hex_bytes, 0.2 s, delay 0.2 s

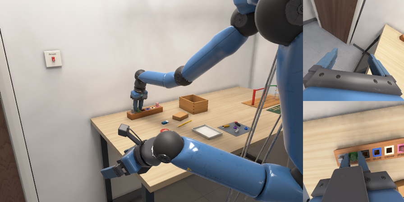R -99 472 1309, -14 97 21, 83 0 56, 27. L -112 387 582, -66 54 53, 56 -12 82, 94. Base. Camera 530, -1 31 95, 100 2 0

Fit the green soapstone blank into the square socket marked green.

8187FD654807957803B69800800800800800800000800800800
